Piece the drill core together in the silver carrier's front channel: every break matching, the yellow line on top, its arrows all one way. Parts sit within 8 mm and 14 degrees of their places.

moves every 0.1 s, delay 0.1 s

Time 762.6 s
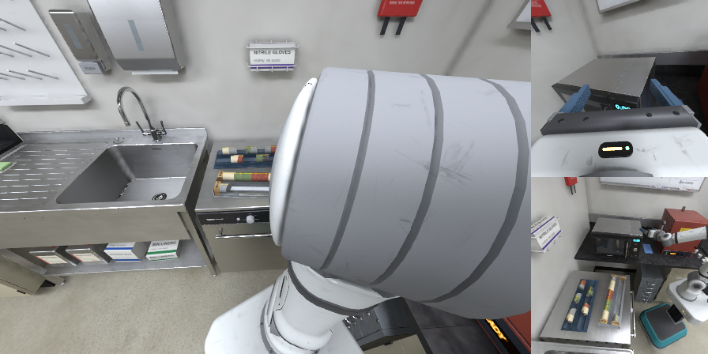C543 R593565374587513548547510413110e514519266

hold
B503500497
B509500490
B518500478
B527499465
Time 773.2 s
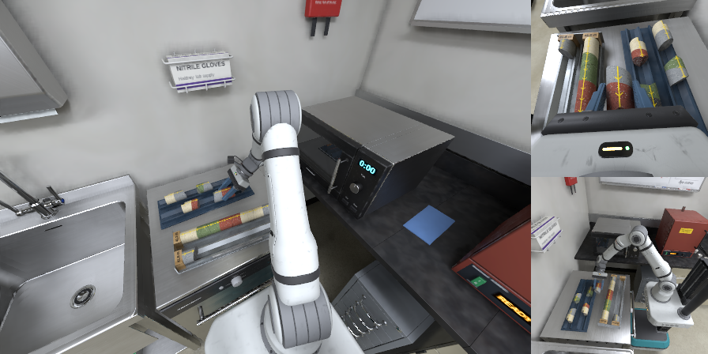C543 R455653381430565469459499591047e506544340

R505500445500501500500
R505500445500501500500
R505501447499501500500
R504501451499501500500
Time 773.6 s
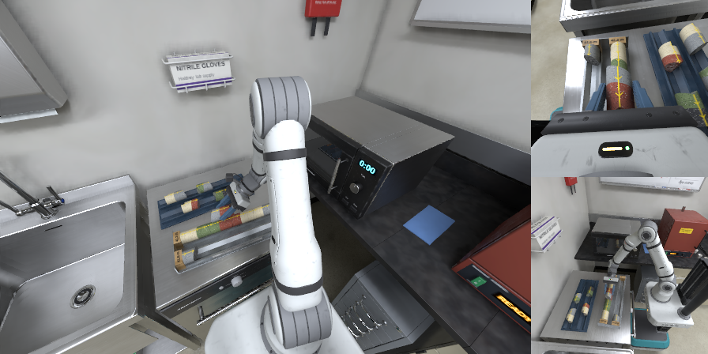C543 R457653357430565471461500592047e507535328

R504500460
R503500471
R502500484
R501500494
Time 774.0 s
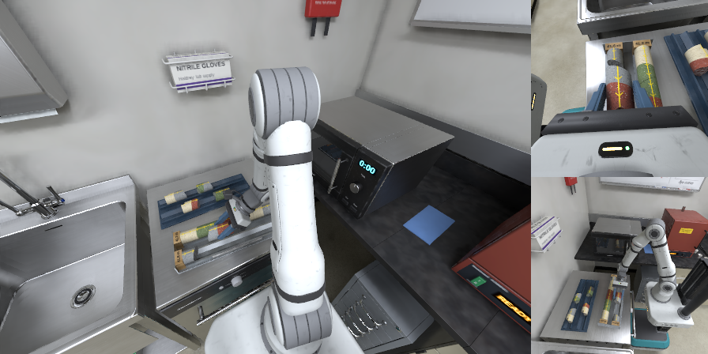C543 R458654339429565471462500593047e507530320

R500499498
hold
hold
hold
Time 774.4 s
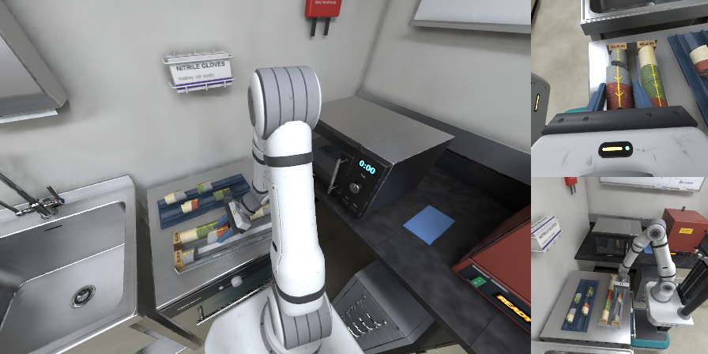C543 R458654337430565471462500593047e507530320

hold
hold
hold
R501500500
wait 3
R495505498
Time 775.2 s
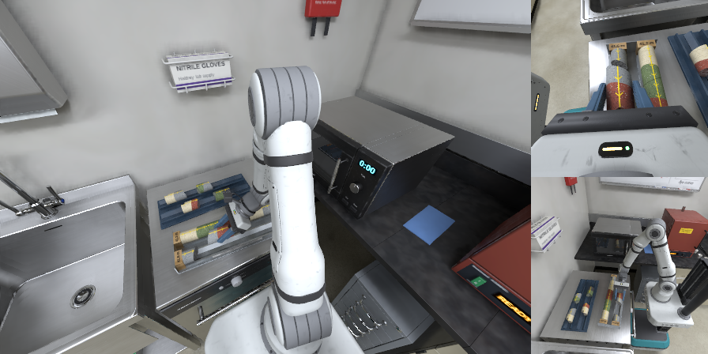C543 R458654337429565471462500593047e507530320

R490511496
R485518494
R482522492500500501500
R481524492
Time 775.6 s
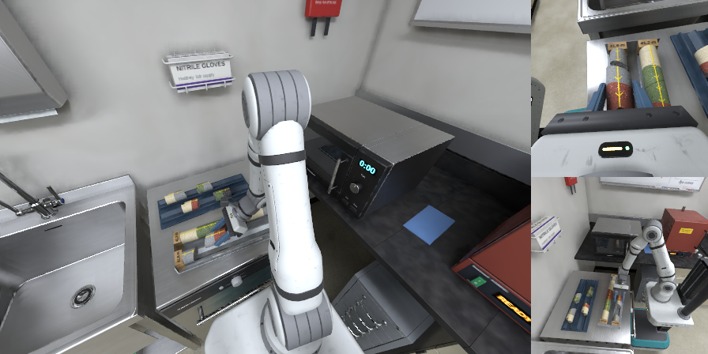C543 R454659336430565471462500592047e503533324

R481523492
R484517493
R490509496
hold
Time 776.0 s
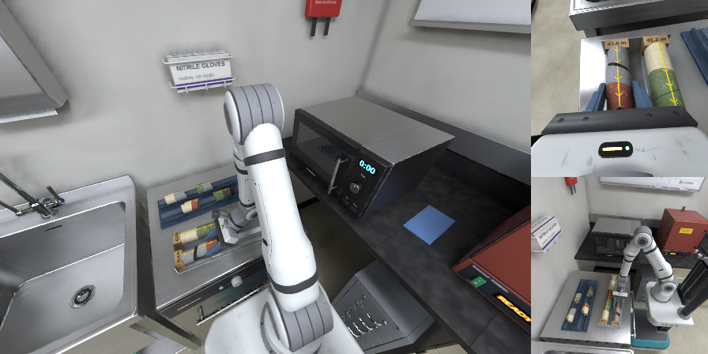C543 R446669332429564471462500592047e494541332

hold
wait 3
R501498500
Re504500491
Re506502485
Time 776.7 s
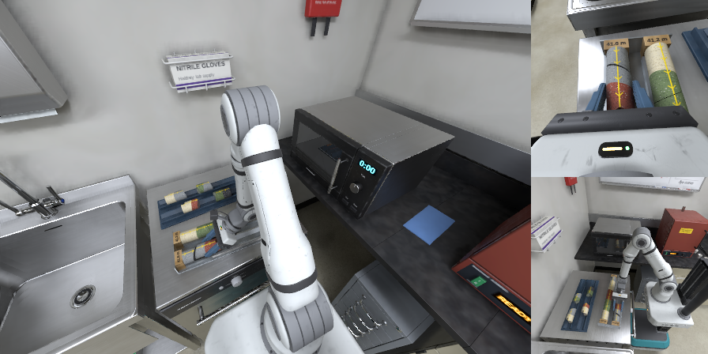C543 R445669332429564471462500592047e494540331

Re507503483
Re506503485
R500499500e505503487
Re504503491
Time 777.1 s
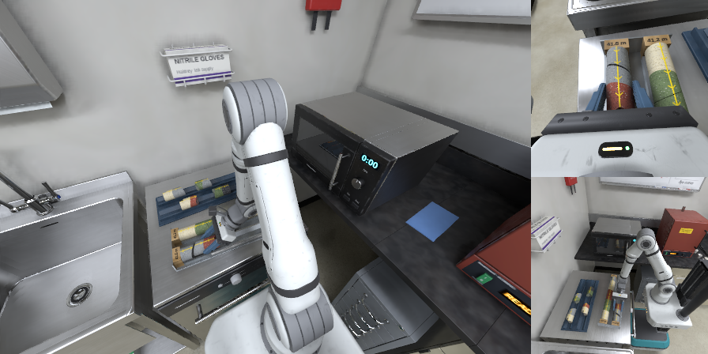C543 R445663332429564471462500593047e496536326

hold
hold
hold
hold
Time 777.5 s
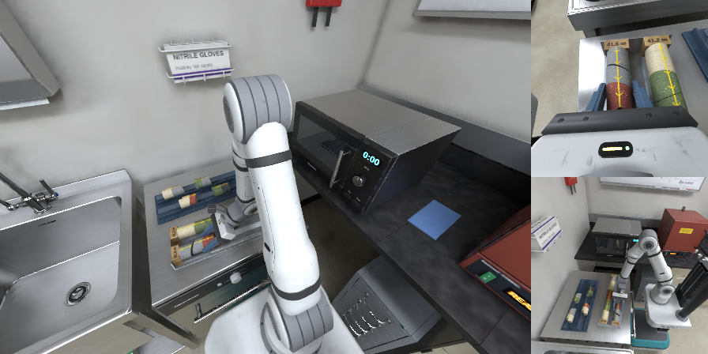C543 R445661332429564471462500592047e497534324

hold
R499501500
R497503499
R496504498
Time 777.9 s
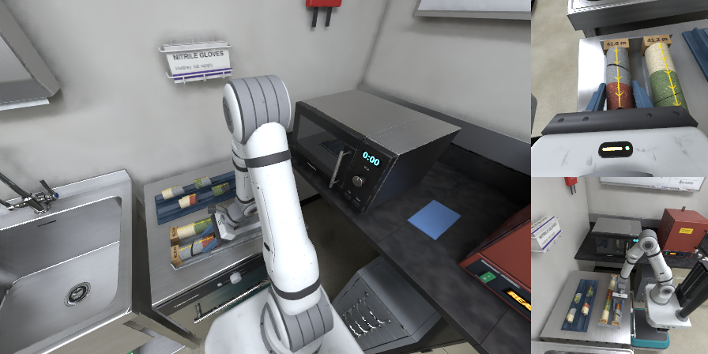C543 R445661332429564471462500592047e497534324

R496504497
R497503497
R497502499
R498502499
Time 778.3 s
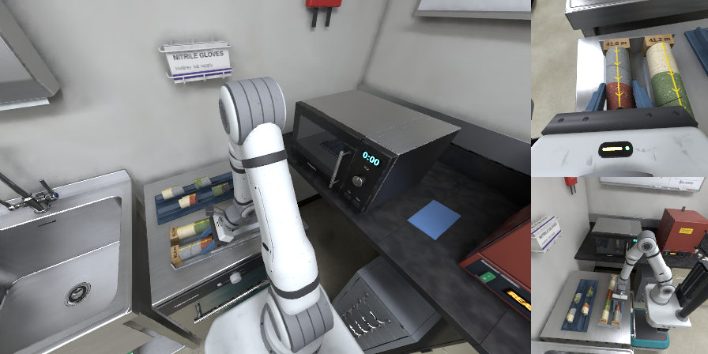C543 R443663332429564471462500593047e495535325

hold
hold
R500499500
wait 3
R500500500500500500511
hold
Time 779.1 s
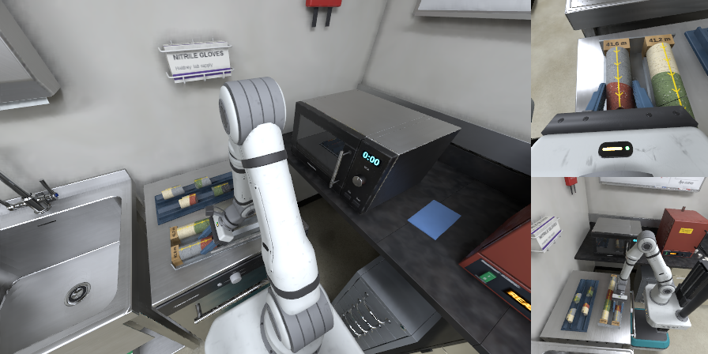C543 R443663331429564471462500593047e495535325

hold
hold
R500500500
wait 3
R503495501500500500505
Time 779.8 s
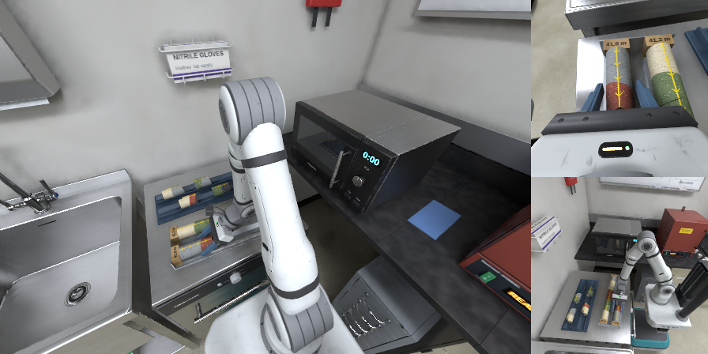C543 R443663331429564471462500593058e495535325

R507488503500500500512
R512475505
R514465508500501499514
R504464515501509497500
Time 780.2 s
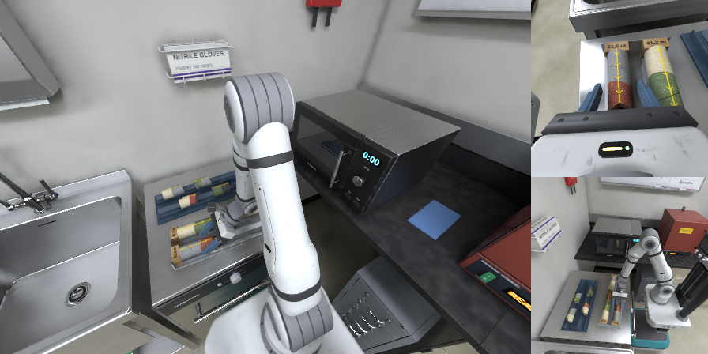C543 R446657333429564471462500593069e499532320

R491470524502518494500
R478483529502523492500
R471494530501526491500
R468499530500528491500
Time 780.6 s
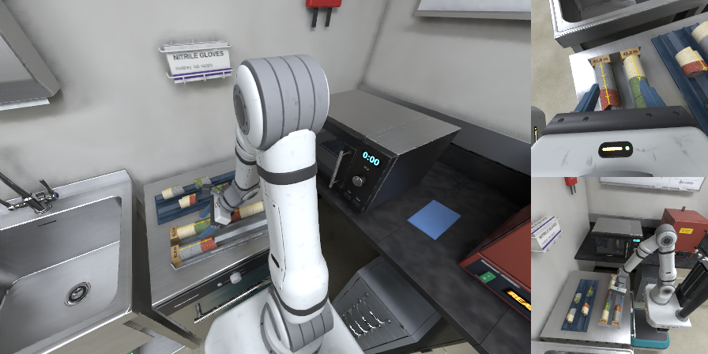C543 R443645343430571488484500599074e504524305

R469500530500529491500
R472500528499529492500
R475501525499530494500
R478502523499530496500
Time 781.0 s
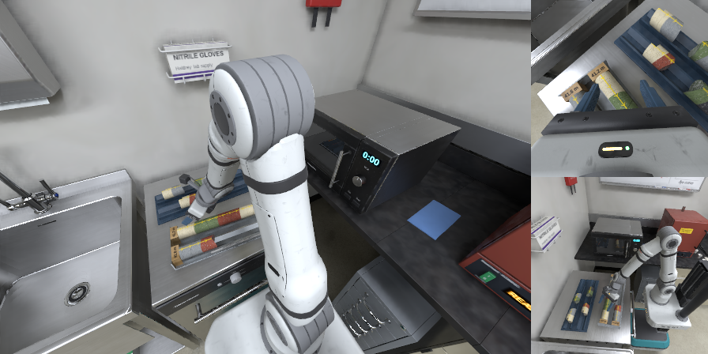C543 R431645355441580515526501597074e498524301

R481502520499530497500
R483502519499530498500
R484502518500530500500
R486501516500530500500
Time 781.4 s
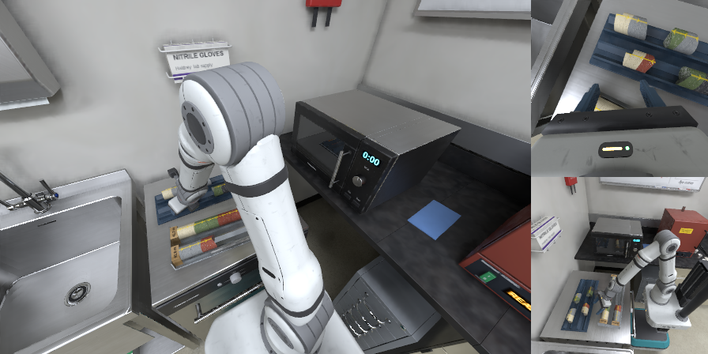C543 R422646365457583537566500575074e490526301

R488501514501529501500
R490502512502528501500
R490502512503528501500
R491503512503528501500
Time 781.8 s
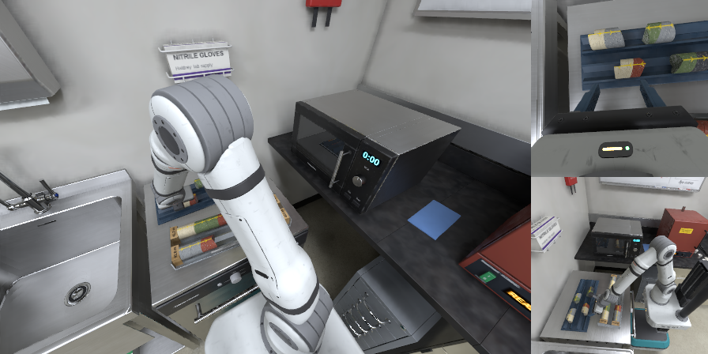C543 R417647371477582553592500540074e480530302

R492503511503529500500
R494503509503529500500
R494504508504528500500
R494504508504528499500
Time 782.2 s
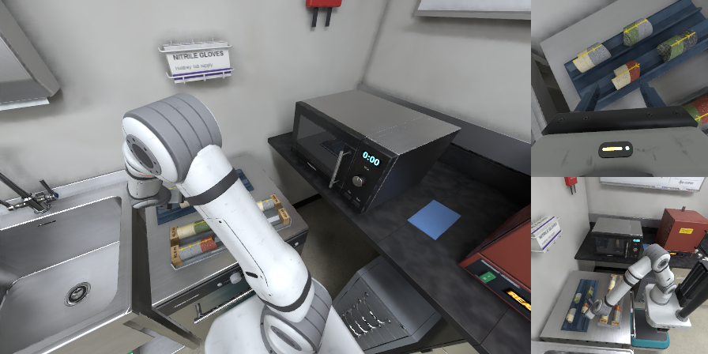C543 R414648376502579561600500497074e469537304

R495503507504528499500
R496503506504528499500
R496503506504528498500
R496504505504528497500
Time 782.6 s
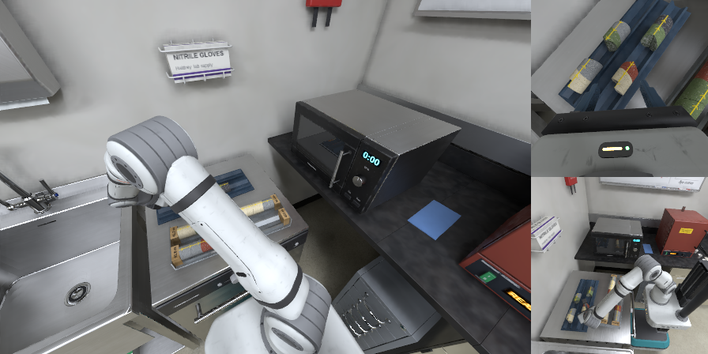C543 R411650379529575559590500456074e457546308

R496504504504528497500
R497503503503526496500
R497503503503524496500
R498503502502519497500
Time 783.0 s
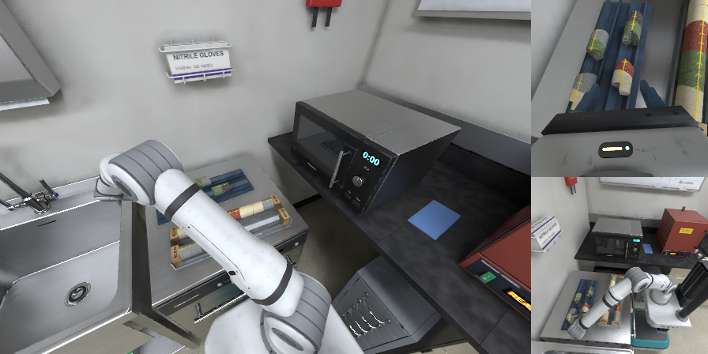C543 R410651381555570545564500423074e446561315

R499502501502514498500
R500500500501508498500
R500501500500503499500
R500500500500501500500
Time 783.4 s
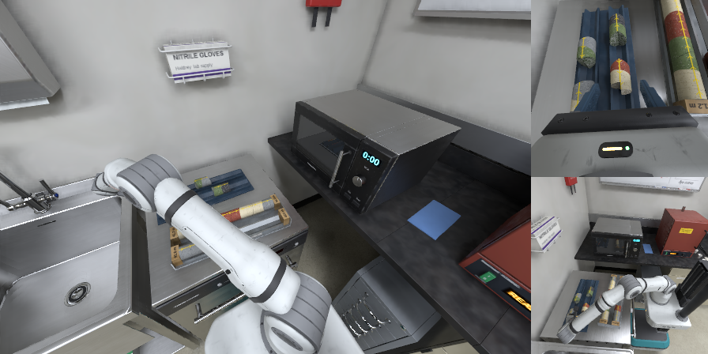C543 R409652381567567533545499411074e441571319

hold
hold
hold
hold
R505504503
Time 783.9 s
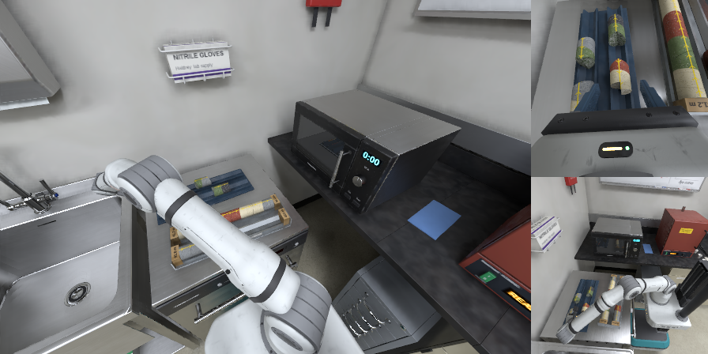C543 R409652381567567533544500410074e441571319

R511510506
R516515508501499500500
R519518509
R517516508
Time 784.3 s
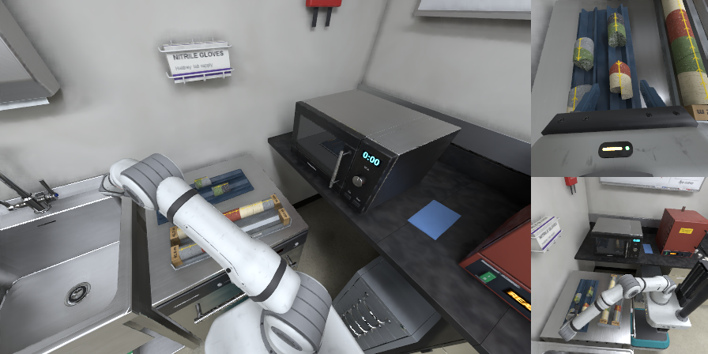C543 R413656383567566534545500411074e442571321

R513512507500500501460
R508508504500500501460
R506505503500500500460
R503503501500500500460
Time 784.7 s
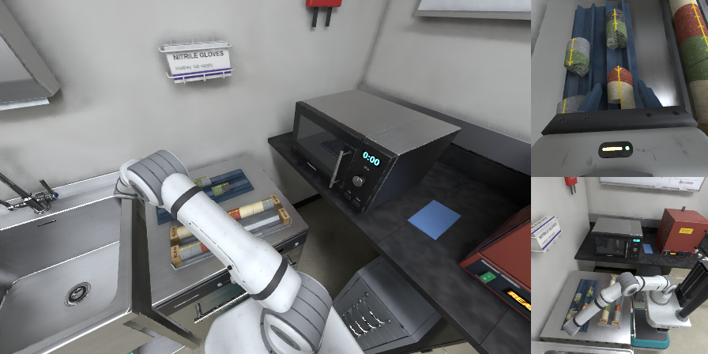C543 R419662387566567534545501411057e444571323

R501501500500500500460
R500500500500500500490
R500500500500500500490
R500500500500500500490
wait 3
R500492500
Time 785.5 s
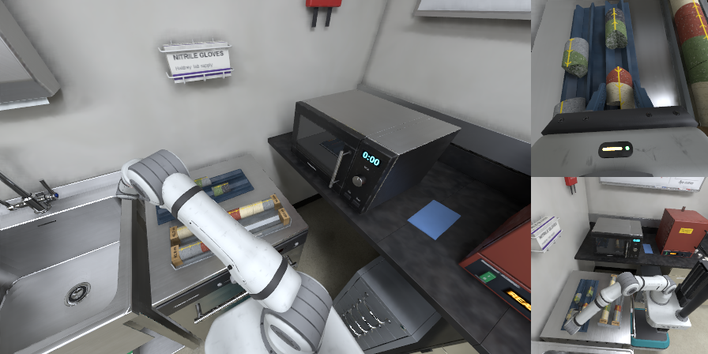C543 R420663387566567534545501411047e444571323

R500482500500499500500
R501469500499494501500
R503461499498488501500
R504464498498480502500
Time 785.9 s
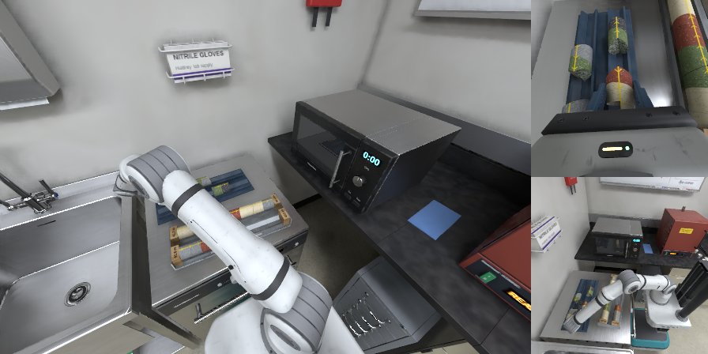C543 R420656387565567536549500413047e447566321

R505474497497474503500
R506482496497471504500
R505487496496471504500
R505490495495471503500
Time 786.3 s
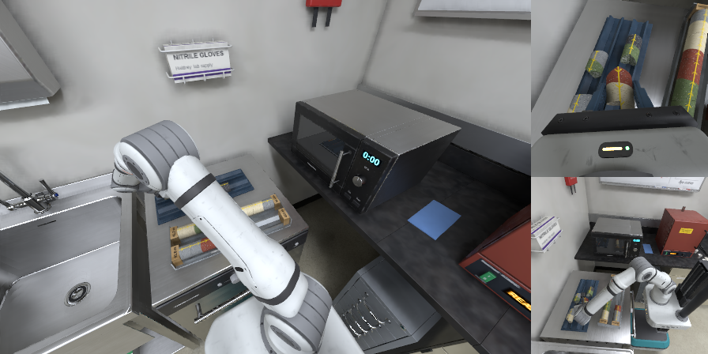C543 R422644386545572553576500436047e459547313

R505492495495470502500
R505493494496470501500
R505494493496471501500
R507496492495471500500
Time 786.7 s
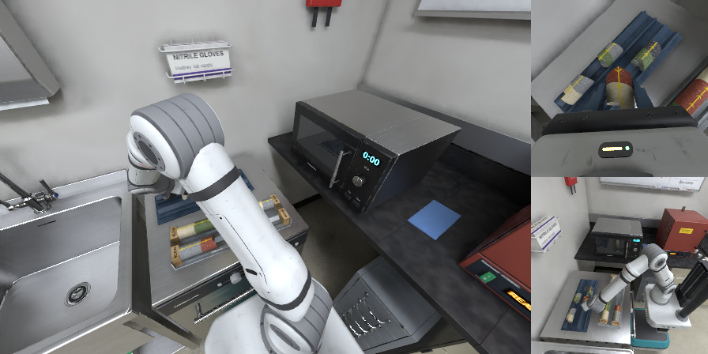C543 R424641384516577562597500476047e472535306

R509496491496471500500
R511497489497471500500
R513498487498470500500
R515500486499470500500
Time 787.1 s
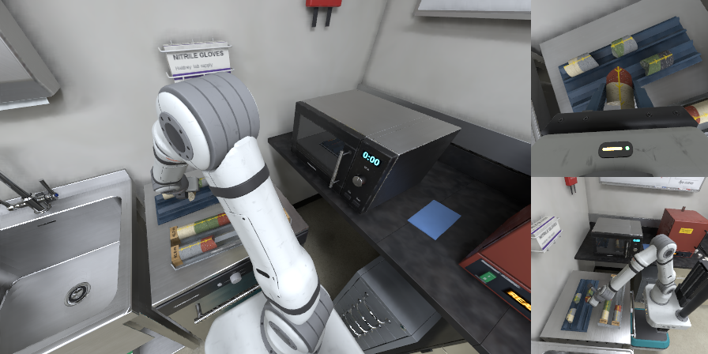C543 R427640380489581558598500520047e485528302

R517501485500470500500
R518501484501470500500
R520502482501471500500
R522504481501471501500
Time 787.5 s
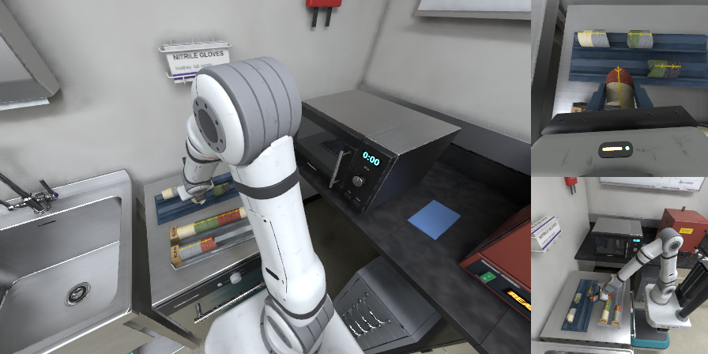C543 R434640373464581546579500562047e497524298

R522505481501471502500
R523506480502472503500
R525506479502472503500
R527506478501472504500
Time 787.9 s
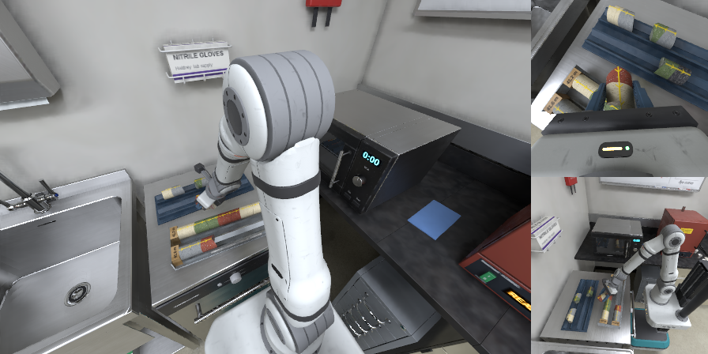C543 R444642364445579528545500589047e504522298

R528507478501472504500
R528507477501473505500
R529507476500473505500
R530508476499474505500
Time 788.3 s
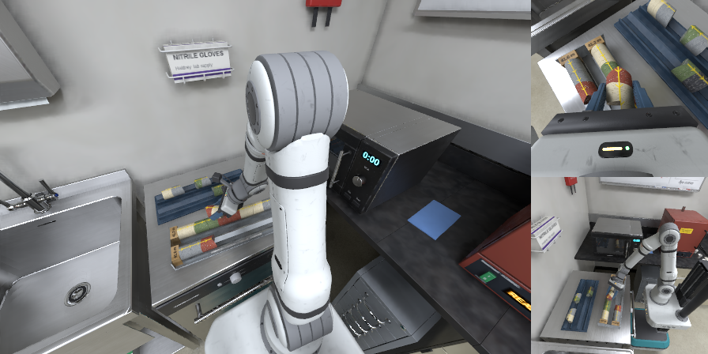C543 R457645352432573500500499600047e510524305

R528508479498476505500
R523506483498480504500
R517505488499486503500
R510503493499492501500
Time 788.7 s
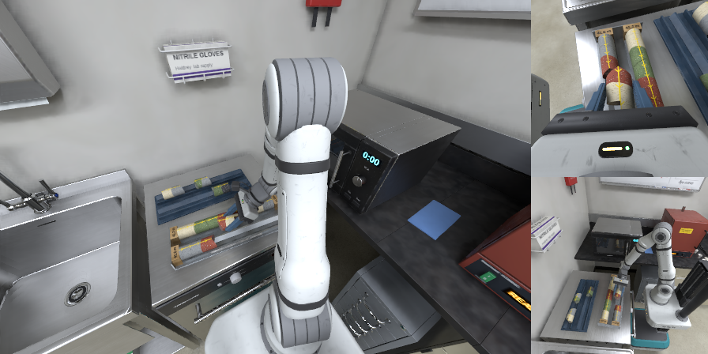C543 R467648344430568478469500595047e513526312

R504501497499496500500
hold
R500500500
hold
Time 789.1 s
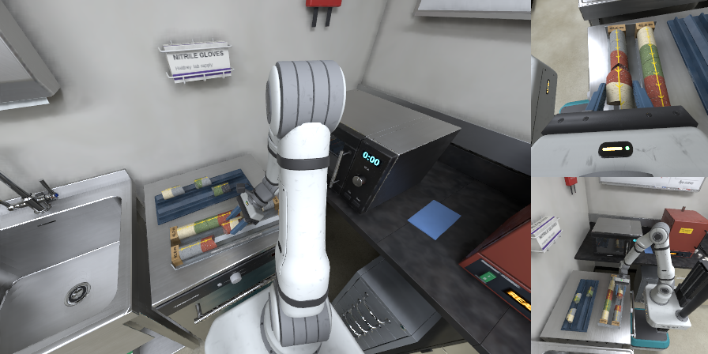C543 R469649342432567471462500592047e514527315

hold
hold
R496506498500500501500
R491513496
R486520495
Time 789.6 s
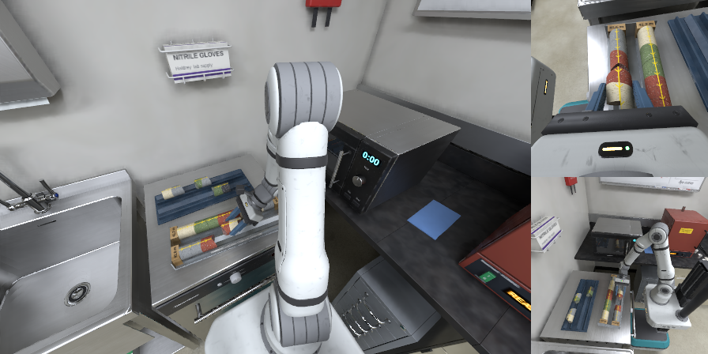C543 R468651342431567471462500592047e513528316

R483524494
R484522493
R486517494
R490510495
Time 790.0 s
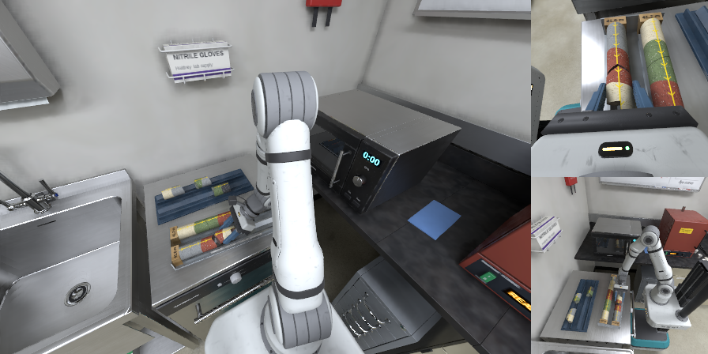C543 R461661339431567471462500592047e507534326

R494505497
R498502499
hold
hold
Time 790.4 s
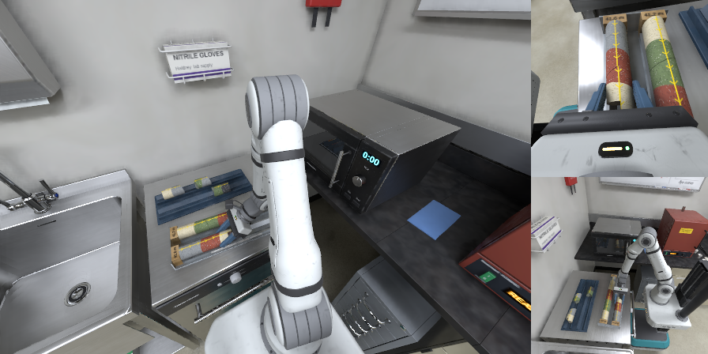C543 R459663338431567471462500592047e505535328

hold
R499500500501500500512
hold
hold
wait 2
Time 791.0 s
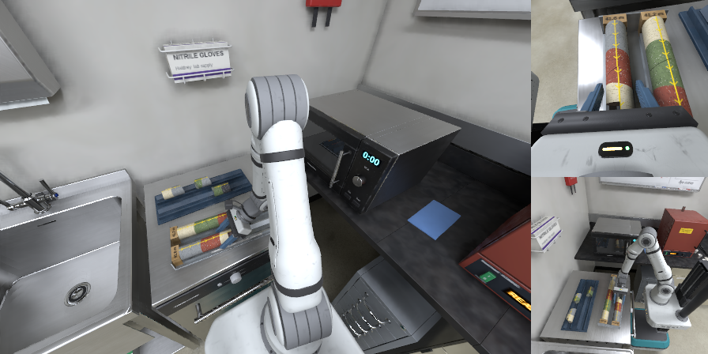C543 R459663338431567472462499592059e505535327

hold
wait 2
R504493502499500500505
R509484504499500500512
R514470505
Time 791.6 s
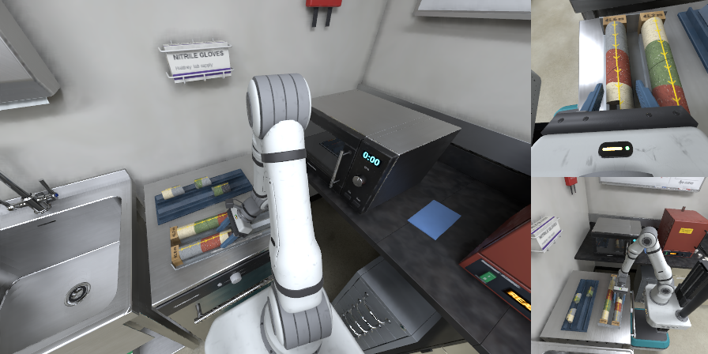C543 R460661338431567471462500592059e506534326

R513461509500500500511
R498466520
R480478532500499500500
R467491538
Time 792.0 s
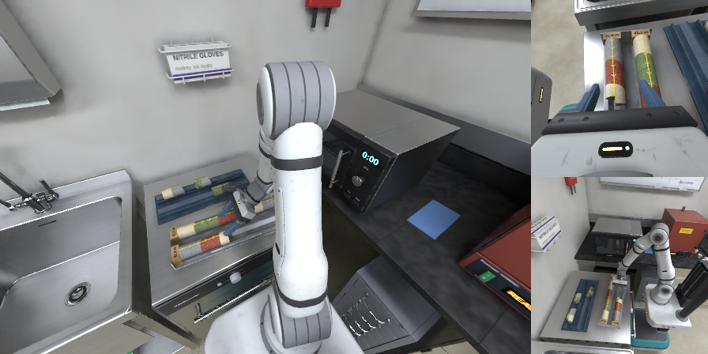C543 R461647346431567472462500592073e510528316

R462499538500498500500
R460502538
R459503539500499501500
R459503539500499501500
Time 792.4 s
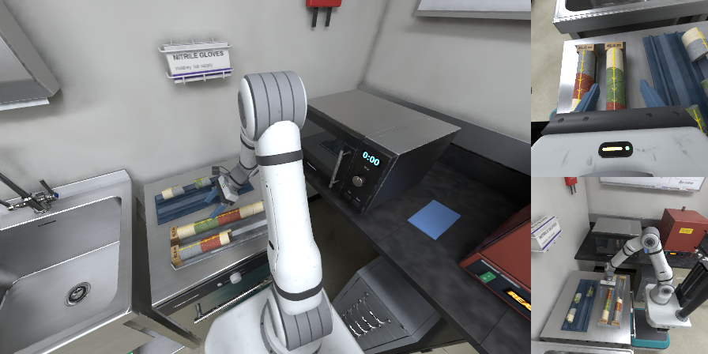C543 R443647364432567469459501591073e501535326

R460502539500499500500
R460502539501499500500
R460503538
R460504539500499501500
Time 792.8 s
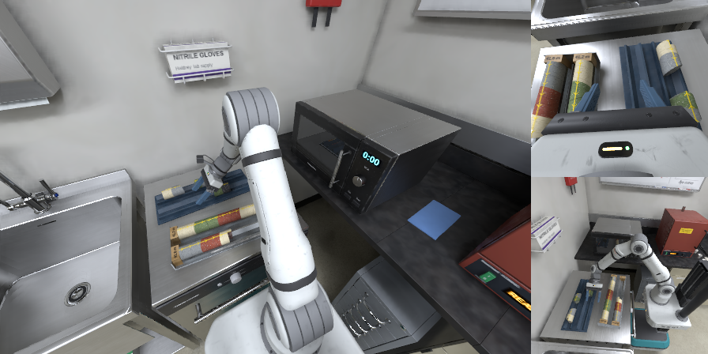C543 R428647379434567468457501590073e494542334

R460504539
R461506537501499500500
R464507534501499500500
R472508527
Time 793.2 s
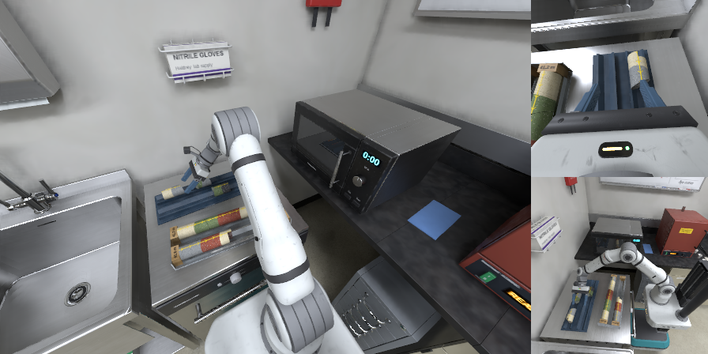C543 R410650397435568466455501589073e482559347

R480508520
R489504511
R495502505
R498500502
